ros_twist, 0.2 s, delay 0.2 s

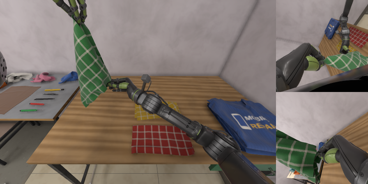R 550 132 1028, 10 100 0, 100 -10 1, 0, tips 14 45 123, 22 51 126, 3 48 126, -12 47 122, -28 49 109. L 536 193 1280, 41 -14 -90, 16 98 -8, 0, tips 12 -45 123, 22 -48 125, 5 -53 128, -13 -47 122, -28 -49 109. Base. Head 0 36. Camera 125 1 1295, 80 0 -60, 0 -100 0

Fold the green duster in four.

right_twist: {linear: {x: 0.005, y: -0.013, z: 0.016}, angular: {x: -0.04, y: 0.00, z: 0.00}}
right_gripper: {position: 0.000}
right_thumb: {thumb_x: 0.000, thumb_y: 0.000, thumb_z: 0.000}
right_index: {index_x: 0.000, index_y: 0.000, index_z: 0.000}
right_middle: {middle_x: 0.000, middle_y: 0.000, middle_z: 0.000}
right_ring: {ring_x: 0.000, ring_y: 0.000, ring_z: 0.000}
right_little: {little_x: 0.000, little_y: 0.000, little_z: 0.000}
left_twist: {linear: {x: -0.036, y: 0.019, z: -0.002}, angular: {x: 0.00, y: 0.00, z: 0.00}}
left_gripper: {position: 0.000}
left_thumb: {thumb_x: 0.000, thumb_y: 0.000, thumb_z: 0.000}
left_index: {index_x: 0.000, index_y: 0.000, index_z: 0.000}
left_middle: {middle_x: 0.000, middle_y: 0.000, middle_z: 0.000}
left_ring: {ring_x: 0.000, ring_y: 0.000, ring_z: 0.000}
left_little: {little_x: 0.000, little_y: 0.000, little_z: 0.000}
cmd_vel: {linear: {x: 0.000, y: 0.000}, angular: {z: 0.00}}
head: {pan: 0.00, tilt: 0.00}
